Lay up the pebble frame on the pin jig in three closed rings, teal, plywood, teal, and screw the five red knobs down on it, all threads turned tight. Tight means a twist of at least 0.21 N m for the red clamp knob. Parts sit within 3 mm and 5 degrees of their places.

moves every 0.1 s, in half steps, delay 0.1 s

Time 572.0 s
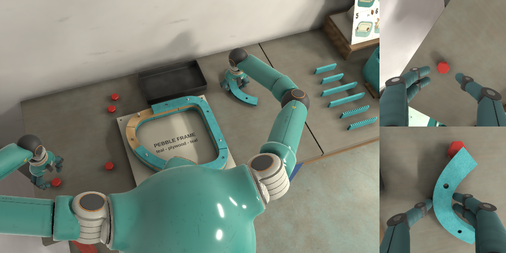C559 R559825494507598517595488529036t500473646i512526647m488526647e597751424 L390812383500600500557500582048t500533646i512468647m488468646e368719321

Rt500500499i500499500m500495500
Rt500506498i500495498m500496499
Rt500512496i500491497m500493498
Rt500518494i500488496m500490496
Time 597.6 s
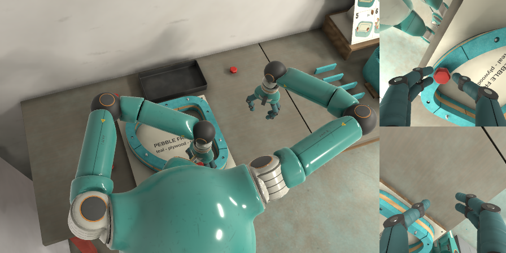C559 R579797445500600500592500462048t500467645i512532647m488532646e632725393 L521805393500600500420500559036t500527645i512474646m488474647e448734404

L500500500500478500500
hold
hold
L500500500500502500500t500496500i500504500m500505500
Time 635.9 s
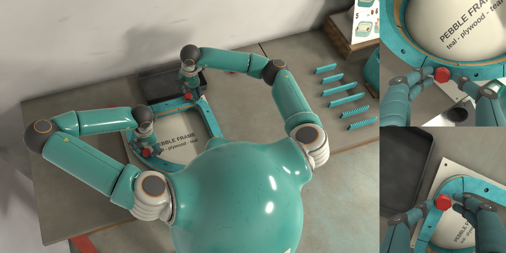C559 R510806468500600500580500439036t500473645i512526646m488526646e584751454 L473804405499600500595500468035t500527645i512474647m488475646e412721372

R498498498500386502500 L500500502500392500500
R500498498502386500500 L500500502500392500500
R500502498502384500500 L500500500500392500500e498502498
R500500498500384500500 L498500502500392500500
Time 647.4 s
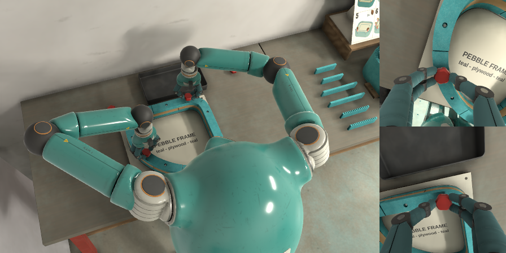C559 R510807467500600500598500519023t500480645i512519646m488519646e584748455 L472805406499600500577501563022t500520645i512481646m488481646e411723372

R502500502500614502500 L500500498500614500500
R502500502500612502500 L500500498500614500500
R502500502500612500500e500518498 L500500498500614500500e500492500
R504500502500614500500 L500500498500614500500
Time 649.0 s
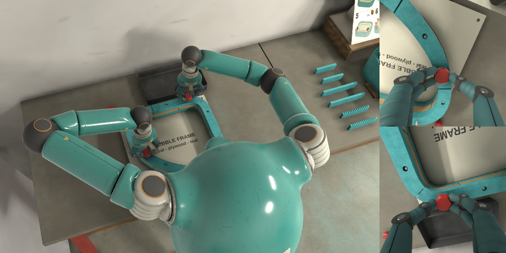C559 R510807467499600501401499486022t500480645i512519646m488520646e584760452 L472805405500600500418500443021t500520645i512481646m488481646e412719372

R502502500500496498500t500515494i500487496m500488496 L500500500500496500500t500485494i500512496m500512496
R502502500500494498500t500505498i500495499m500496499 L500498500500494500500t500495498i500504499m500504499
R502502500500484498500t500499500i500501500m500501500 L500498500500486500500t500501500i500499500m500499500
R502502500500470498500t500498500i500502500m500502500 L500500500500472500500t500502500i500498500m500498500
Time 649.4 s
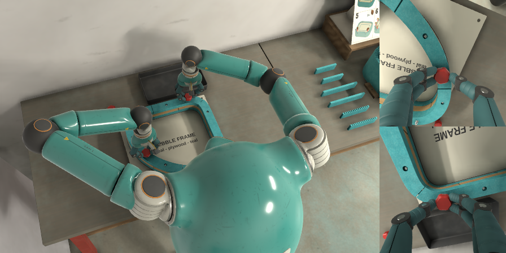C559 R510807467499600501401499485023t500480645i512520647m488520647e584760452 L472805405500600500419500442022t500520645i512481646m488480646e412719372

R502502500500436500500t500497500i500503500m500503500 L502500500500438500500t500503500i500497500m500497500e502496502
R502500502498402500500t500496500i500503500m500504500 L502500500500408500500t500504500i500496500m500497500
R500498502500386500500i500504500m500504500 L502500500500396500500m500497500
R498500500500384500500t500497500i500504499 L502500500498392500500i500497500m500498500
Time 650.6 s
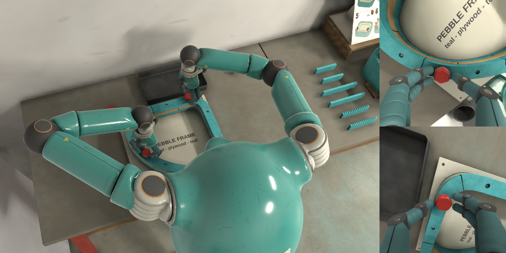C559 R510807468500600500565500424036t500473645i512526647m488526647e584751454 L473805405499600500586500449035t500526645i512474647m488474647e411721372

R498498498500384500500 L500500502500392500500
R500500498500384500500 L500500502500392500500
R500502498500386500500 L500502500500392498500e498502498
R500500498500386500500 L498500502500392500500
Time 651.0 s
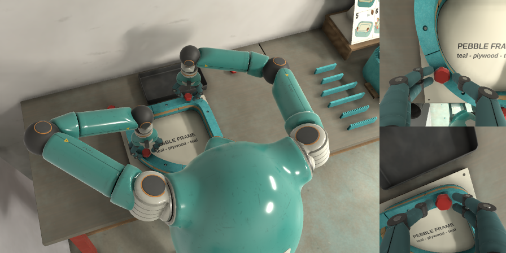C559 R510807467500600500599500513036t500473645i512526647m488526647e584748455 L473805406499600500592501539035t500526645i512474647m488474647e411723372

R502498498500384500500 L498500502500392500500
R502498498500384500500 L498500500500392500500e498502498
R502500498500384500500 L498500498500392500500
R502502500500384500500 L500500500500392500500
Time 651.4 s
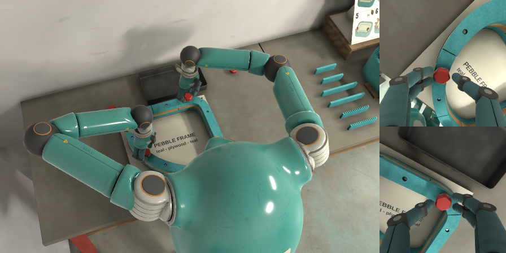C559 R510807467500600500554500584036t500473645i512526647m488526647e585746455 L472805406499600500534500594035t500526645i512474647m488474647e411723371

R500500500500386500500 L498500500500392498500e498502496
R500500500500386500500 L498500500500392498500
R502498500500384500500 L498500498498392500500
R502498502500384500500 L500500498498392500500e500502498
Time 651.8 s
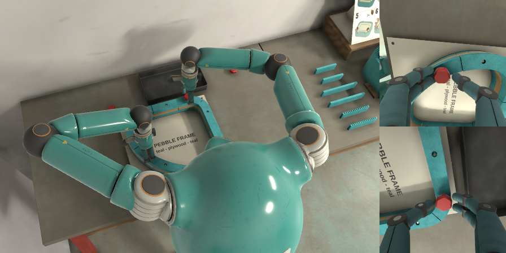C559 R510807467500600500469500595036t500473645i512526647m488526647e585744456 L472805406500600501454499589035t500526645i512474647m488474647e410724371

R502500502500384500500 L500500498500392500500
R502500502500392500500 L500500498500392500500
R502504500500434500500 L500502498498392500500e498504502
R500500500500478500500 L500500500500400500500
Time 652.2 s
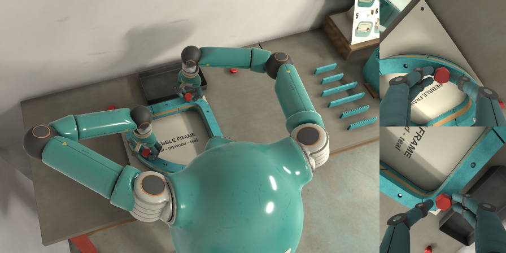C559 R511807467500600500408500539036t500473645i512526647m488526647e585742456 L472805405500600500404500527035t500526645i512474647m488474647e410725370

L500500500500438500500
L500498500500478500500
R500500500500500500500
R500500500
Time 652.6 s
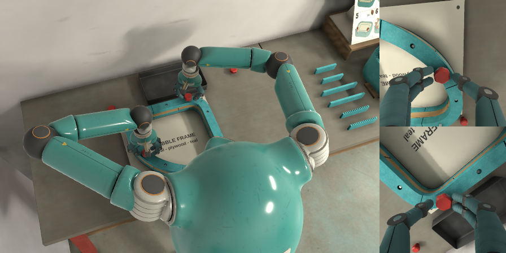C559 R511807467499600500404499529036t500473645i512526647m488526647e586743456 L472805405499600500402499479035t500526645i512474647m488474647e410725370

Rt500503501i500495500m500495500 Lt500497501i500504500m500504500
Rt500504501 Lt500496501i500505500m500505500
R500500500500502500500t500504500i500495500m500495500 L500500500500502500500t500496500i500505500m500505500
R500500500500506500500t500506500i500495500m500495500 L500500500500506500500t500494500i500505500m500505500
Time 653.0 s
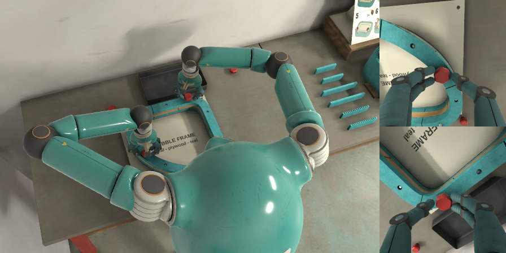C559 R511807467499600500404500529029t500476646i512522647m488523647e586743456 L472805405499600500402499479029t500524646i512478647m488478647e410725370

R500500500500512500500t500506500i500499500m500494500 L500500500500512500500t500494500i500505500m500505500
R500500500500528500500t500501500i500499500m500499500 L500500500500528500500t500499500i500501500m500501500
R500502500500550500500t500508497i500493498m500493498 L500500500500550500500t500492497i500506498m500506498
R500502500500578500500t500515493i500486495m500487495 L500502500500578500500t500484493i500512495m500512495e500494500
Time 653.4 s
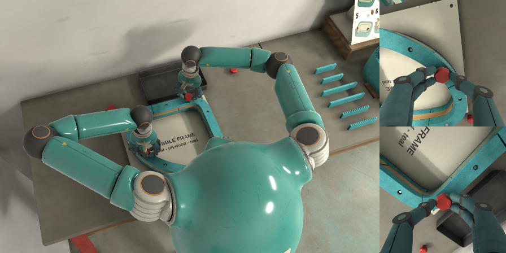C559 R510807467499600500411499545026t500479646i512522647m488522648e586743456 L472805405499600500400499495025t500522646i512480647m488479647e410725370

R500500498500600500500 L500502502500602500500t500478490i500517493m500516493
R498500498500610500500t500515494i500487496m500487496 L500500502500612500500i500516494m500516494
R498500500500614500500 L500498502500614500500i500516494m500517494e502492502
R498500500500614500500t500517493i500485495m500486495 L502498500502614500500
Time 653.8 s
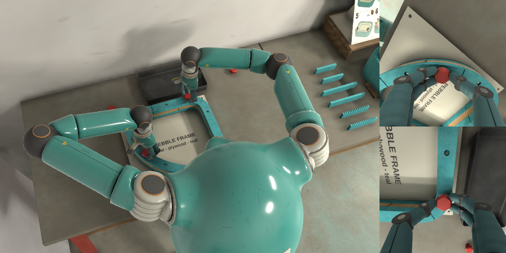C559 R510807467500600500466500594023t500480645i512520647m488520647e585744456 L472805406500600500425500566022t500520645i512481646m488481646e410725370

R498500500500614500500t500519492i500484494m500484494 L502500500502614500500
R498500502500612500500t500521491i500483494m500483494e500514498 L502500500500614500500e502492504
R498500502500612502500 L502498500500614500500
R500500502500614502500 L502498500500614500500
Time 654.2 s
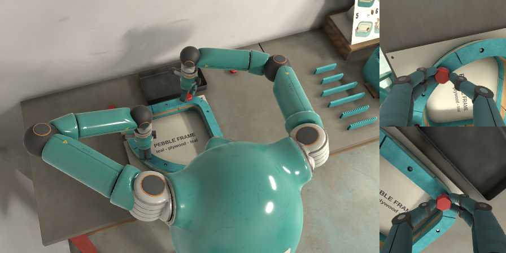C559 R510807467500600500540500592022t500480645i512519646m488520646e585746455 L472805406500600500491500600021t500520645i512481646m488481646e411723371

R500500502500614500500 L502500500500614500500
R500500502498612500500 L502500500502614500500e504492504
R500500502500612500500 L502498498502614500500
R500500502500614500500 L502498498500614500500
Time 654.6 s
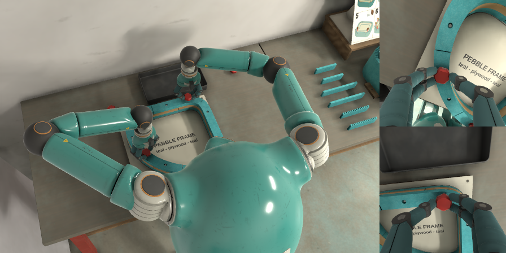C559 R509807467500600500598500520022t500480645i512519646m488520646e585748455 L472806406500600500577500563021t500520645i512481646m488481646e411723372

R502500502500614500500 L502500498500614500500
R502500502500612500500 L500500498502614500500e502492500
R502500502500612500500 L500498498502614500500
R504500502500614500500 L500498498500614500500
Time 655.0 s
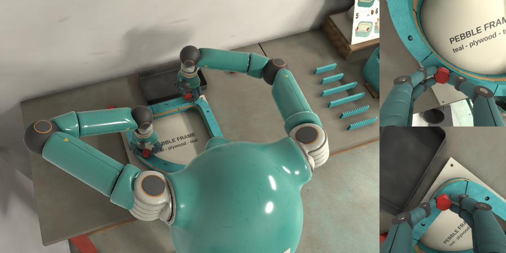C559 R510807467500600500579500438022t500480645i512519646m488520646e584750455 L473806405500600500598500482021t500520645i512481646m488481646e411722372

R504500502500614500500 L500500498500614500500e502494500
R504500500500612500500e502520494 L500500498500614500500
R504500500500612500500 L500498498500614500500
R504500500500614500500 L500498498500614500500
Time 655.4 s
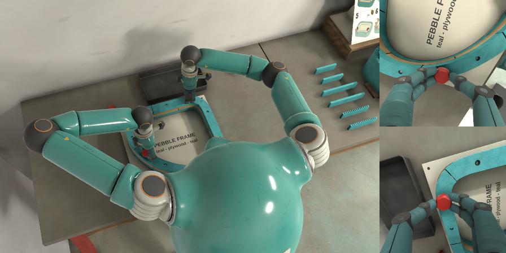C559 R510807468499600500505500400022t500480645i512519646m488520647e584753454 L473806405500600500550500413021t500520645i512481646m488481646e412720372

R504500500500614500500 L498500498500614500500
R504500500500612500500 L498500500500614500500e502492500
R504500498500612500500 L498498500500614500500
R504500498500614500500 L498498500500614500500
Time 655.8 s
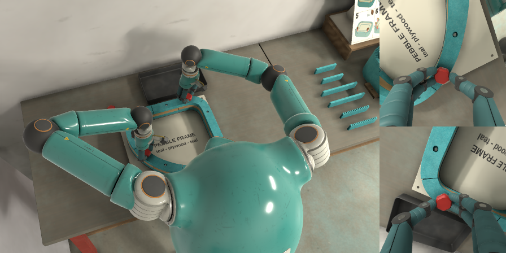C559 R510807468499600500427499431022t500480645i512519646m488520647e584756453 L472806405500600500466500406021t500520645i512481646m488481646e412720372

R504502498500606498500 L500500500500606500500e500494500
R502502498500564498500 L500500500500566500500
R502500500500522500500 L500498500500524500500
R502500500500504500500
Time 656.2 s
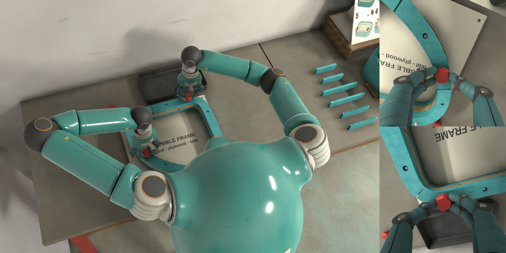C559 R510807467499600500401499486022t500480645i512520646m488520647e584759452 L472806405500600500418500443021t500520645i512481646m488481646e412719372

hold
hold
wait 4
R502500500500496500500t500511496i500491497m500491497 L502496498500498500500t500489496i500508497m500509497
R502500500500494500500t500501500i500499500m500499500 L502496498500494500500t500499500i500501500m500501500
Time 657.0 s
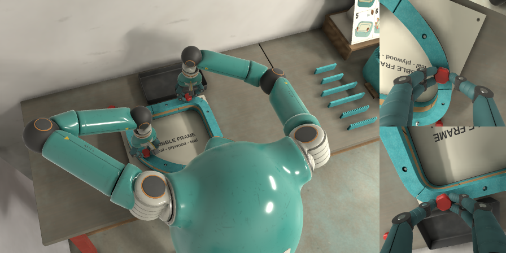C559 R510807467499600500401499486022t500480645i512520647m488520647e584760452 L472806405500600500418500443022t500520645i512481646m488481646e412719372

R502500500500486498500t500498500i500501500m500501500 L500498500500486500500t500501500i500499500m500499500
R502502500500470498500t500497500i500502500m500502500 L500498498500472500500t500502500i500497500m500498500
R502502500500436500500t500496500i500503500m500503500 L502498498500440500500t500503500i500496500m500497500
R500500500500402500500t500495500i500504500m500505500 L502500500500408500500t500505500i500495500m500496500e502500502
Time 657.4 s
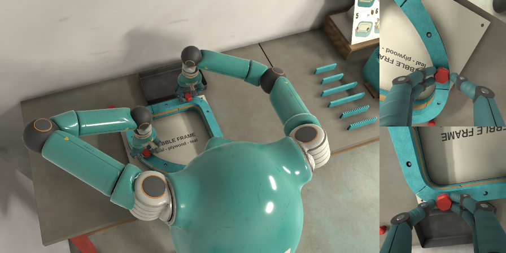C559 R510807467500600500405500468028t500478645i512523647m488522647e584759452 L472805405500600500429500430027t500522646i512479646m488478647e412719372

R498498502500386500500i500504499 L502500500500394500500m500496500
R498498502500384500500i500502499 L502500500500392500500m500498500
R498500500500386500500 L502500500500392500500
R498500500500386500500m500500499 L500500502500392500500e500502502
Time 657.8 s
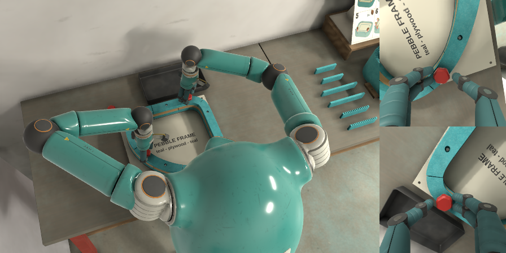C559 R510807468500600500461500408036t500474645i512526646m488527647e585755453 L473805405500600500501500400035t500527646i512474647m488474647e412720372

R498498502500384500500 L500500502500392500500
R498500500500384500500m500499500 L502500502500392500500
R496498500500384500500 L502500502500392498500e500502500
R496500498500384500500 L500500502500392498500
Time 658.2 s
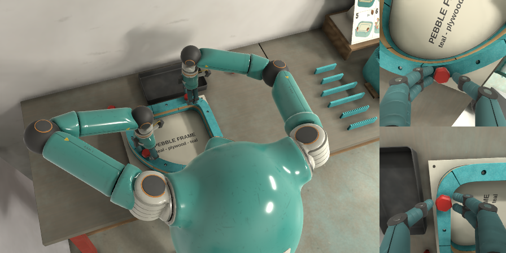C559 R510807468500600500546500411036t500473645i512526646m488526646e585752454 L473805405500600500574500433036t500527646i512474647m488474647e412721372

R498500498500386500500 L500500500500392500500
R498498498500386500500 L500500500498392500500e500502500
R500498498500384500500 L500500502498392500500
R500500498500384500500 L500500502500392500500
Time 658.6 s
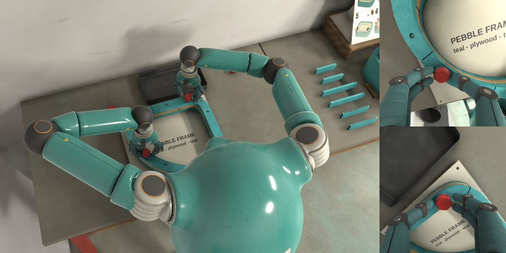C559 R509807467500600500595500468036t500473645i512526646m488526647e584749455 L473805405500600500600500498036t500527646i512474647m488474647e411722372

R500502498500384500500 L498500500500392500500e498504498
R500500500500384502500 L498500502500392500500
R500498500500386500500 L498500502500392500500
R502500498500386500500 L498500500500392500500e500500498
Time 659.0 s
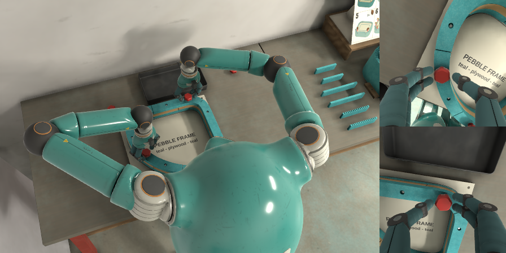C559 R510807467499600500578500562036t500473645i512526646m488526647e585747455 L472805406500600500561500579036t500527646i512474647m488474647e411723372

R502500498500384500500 L498500500500392500500
R502500498500384500500 L500500500500392500500
R502500498500384500500 L500500498500392500500e498504498
R502500500500384500500 L498500498500392500500
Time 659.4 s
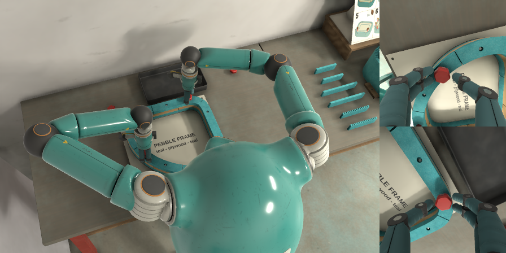C559 R510807467500600500502500600036t500473645i512526646m488526647e585745455 L472805406500600500484500599036t500527646i512474647m488474647e411724371

R502498502500386500500 L498500500500392500500
R502500502500386500500 L498500500498392498500e498502498
R502500502500384500500 L500500498500392498500
R502502502500392500500 L500500498500392500500
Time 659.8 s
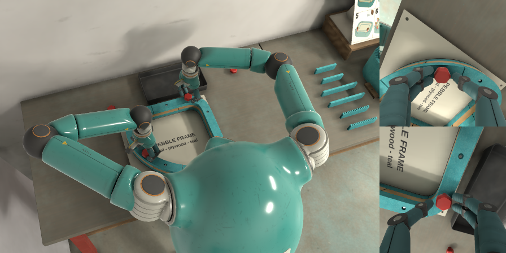C559 R510807467500600500424500565036t500473645i512526646m488526647e585743456 L472805406500600500416500555036t500527646i512474647m488474647e410724370

R500498500500434500500 L500498498500392500500e502502500
R500500500500478500500 L500500498500398500500
L500500500500438500500
R500500500500500500500 L500500500498478500500
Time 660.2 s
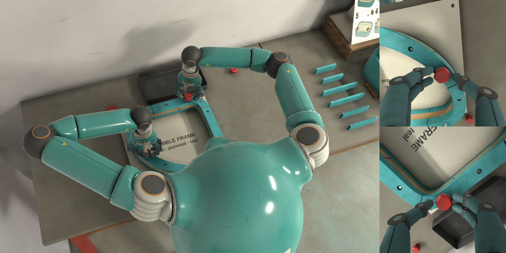C559 R511807467500600500405500530036t500473645i512526646m488526647e585742456 L472805405499600500402499483036t500527646i512474647m488474647e410725370

L500500500
hold
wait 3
L500502500
hold
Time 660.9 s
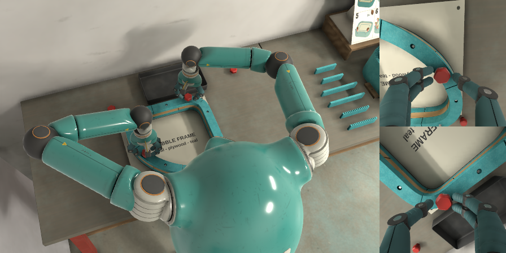C559 R511807467500600500405500530036t500473645i512526646m488526647e586742456 L472805405499600500402499478036t500527646i512474647m488474647e410726370

hold
hold
Rt500505500i500496500m500495500 L500500500500502500500t500495500i500505500m500506500
R500500500500502500500
R500500500500506500500m500495500 L500500500500506500500t500495500i500505500
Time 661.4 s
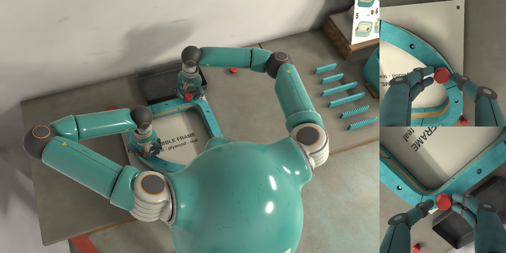C559 R511807467500600500405500530032t500476645i512525646m488524647e586742456 L472806405499600500402499479031t500525646i512476647m488477647e410726370

R500500500500512500500t500505500i500496501m500495500 L500500500500512500500t500495500i500505500m500506500
R500502500500528500500i500496500m500499499 L500500500500528500500t500497500i500505500m500501500
R500502498500548500500t500499500i500496500 L500500500500548500500t500499500i500501500m500502500
R498502498500576500500t500508497i500494498m500492497 L500500502500574500500t500490496i500506498m500508497e502492502
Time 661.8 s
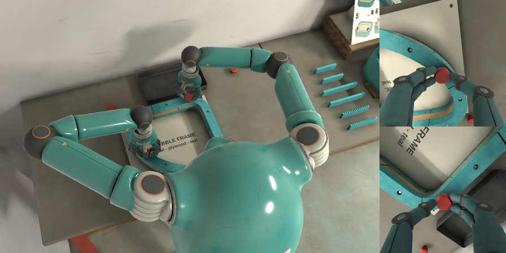C559 R511807467499600500411499545026t500479646i512522647m488522647e585742456 L472805405499600500400499495025t500522646i512480647m488479647e410726370

R498502498500598500500t500517493i500488496m500485495 L500500502500594500500t500481492i500513495m500515494
R500500500500608500500t500518493m500485496 L500500502502602500500t500475488i500519492m500520492
R498500500500610500500t500518493i500488496m500485496 L500500502502604500500i500518493e502494500
R498500500500610500500t500520491i500486495m500483494e498514498 L502498502500604500500
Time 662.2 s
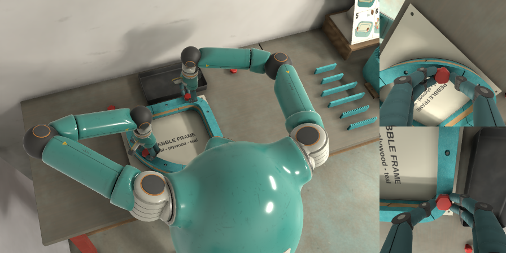C559 R510807467500600500455500589023t500480645i512520646m488520646e585743456 L472806405500600500415500553022t500520645i512481646m488481646e410725370

R498500500500610502500t500521491i500485495m500482494 L502498502500604500500t500482493i500513496m500515495
R498500500500610500500t500523489i500484494m500481493 L502498500500606500500t500483494i500512496m500514495
R498500502500610500500 L502498500500606500500t500481492i500514495m500516494e502492504
R500500502500610502500 L502500500500604500500t500478491i500516494m500518494
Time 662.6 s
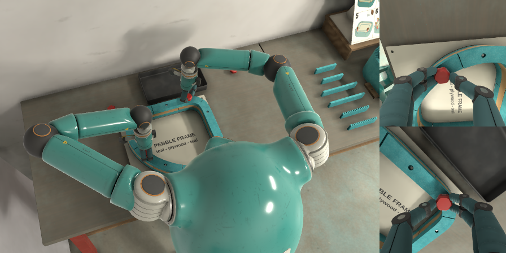C559 R510807467500600500546500589022t500480645i512520646m488520646e585746455 L472806406500600500489500599022t500520645i512481646m488481647e411724371

R500500502500610502500 L502500500502604500500t500483493i500512496m500514495
R500500502498610500500 L502498500502604500500e502494500
R500500502498610500500 L502500498500604500500
R502500502500610500500 L502500498500604500500
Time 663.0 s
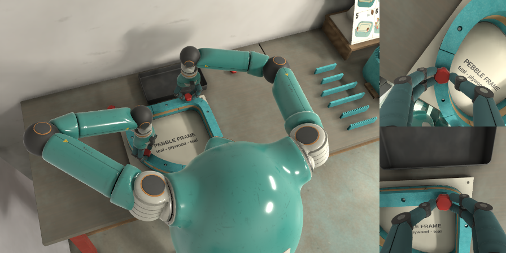C559 R509807467500600500597500525022t500480645i512520646m488520646e584748455 L472806406500600500563500578022t500520645i512481646m488481647e411723372

R502500502500610500500 L502500498500604500500e502492502
R502500502500610500500 L502500498502604500500
R502500502500606500500 L502500498502602500500
R502500502500588500500 L502500498500584500500t500481492i500514495m500516494
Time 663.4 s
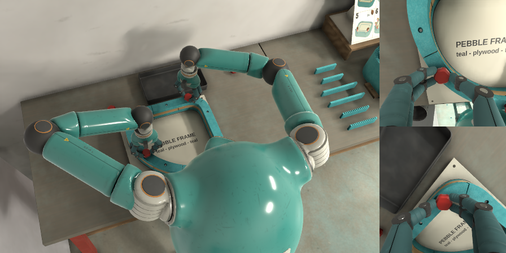C559 R509807467500600500584500446022t500480645i512519646m488520646e584749455 L473806406500600500599500510022t500520645i512481646m488481647e411722372

R502500502500564500500 L500498498500562500500t500478491i500516494m500518494
R502500500500542500500 L500498498500542500500t500476489i500518493m500519493
R502500500502526500500 L500500500500526500500
L500500500500514500500
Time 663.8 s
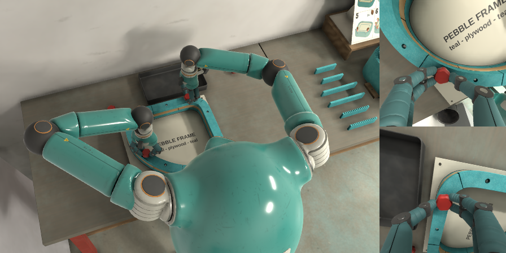C559 R510807468500600500554500416022t500480645i512519646m488520646e584751454 L473806405500600500595500469021t500520645i512481646m488481646e411722372

R502500500500506500500 Le502492502
hold
hold
Rt500518493i500488496m500485495 Lt500482493i500514495m500514495
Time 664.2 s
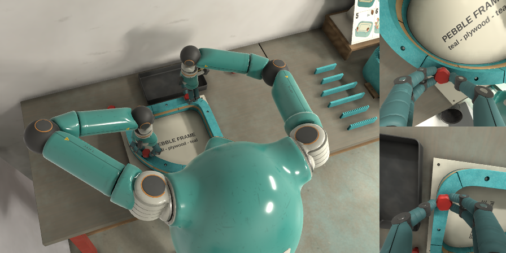C559 R510807468500600500551500414023t500480645i512519646m488521646e584751454 L473806405500600500594500466022t500520645i512481646m488481647e412721372

Rt500506498i500496499m500495499 Lt500494498i500505499m500505499
Rt500499500i500501500m500501500 Lt500501500i500499500m500499500
Rt500498500i500502500m500502500 Lt500502500i500498500m500498500
Rt500497500i500504500m500503500 L502500500t500503500i500497500m500497500
Rt500496500i500505500m500504500 Lt500504500i500496500m500496500
Rt500490500i500511500m500509500 Lt500510500i500489500m500488500
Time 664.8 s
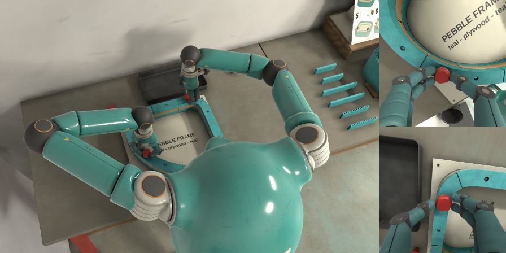C559 R510807468500600500550500414029t500477645i512522646m488524647e585751454 L473806405500600500594500466028t500523645i512478647m488478647e412721372

Ri500509500 Lm500488500
Li500493500m500493500
hold
Ri500501501 Lt500501500
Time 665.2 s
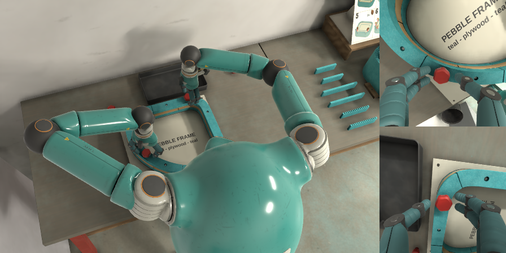C559 R510807468500600500550500414047t500468645i512532646m488532647e585751454 L473806405500600500594500465047t500532645i512468647m488468647e412721372

R500498500 L500498500
R500494500 L498494500
R504478502 L496478504
R510462508500494500500 L492464512500494500500
R527468527500472500500 L481470525500470500500
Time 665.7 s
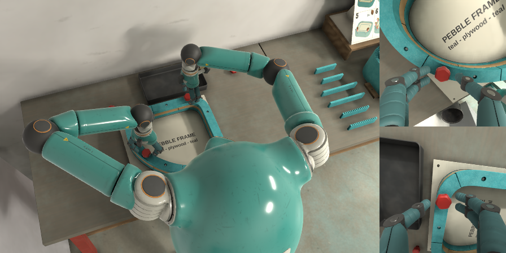C559 R511804468500600500551500414048t500467645i512532647m488532647e585750455 L472802406500600500594500466048t500533645i512468647m488468647e411720371

R545486541500450500500 L473488537500446500500
R553496549500440500500 L471496545498434500500
R553496551500436500500 L469498547500432500500e504496504
R553496549500434500500 L469498545500434500500
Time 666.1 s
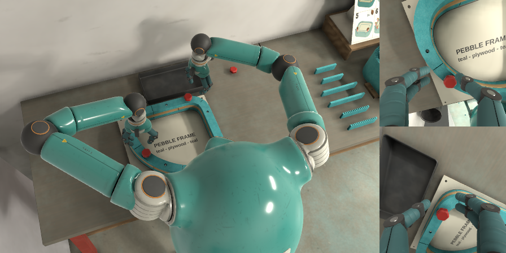C559 R520801477500600500579500439048t500467645i512532647m488532647e592746456 L466799414500600500600500506048t500533645i512468647m488468647e411718370

R555498550500434500500 L469498545500434500500
R555502550500434500500 L469500545500432500500
R555500552500434500500 L469500545500432502500
R555500552500434500500 L469500545500434502500
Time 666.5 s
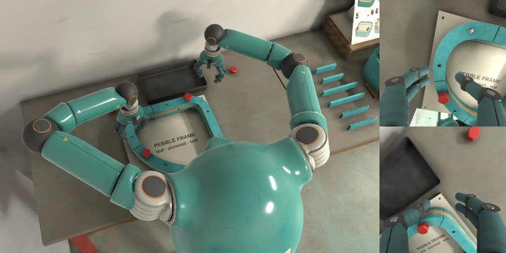C559 R532800489500600500599500485048t500467645i512532647m488532647e599744456 L459799424500600500584500555048t500533645i512468647m488468647e412718371

R555500550500434500500 L469500545500434500500e508498514
R555502550502436500500 L469500545502434500500
R553504549502436500500 L469500545502434502500
R555508550500434500500 L469502545500432500500
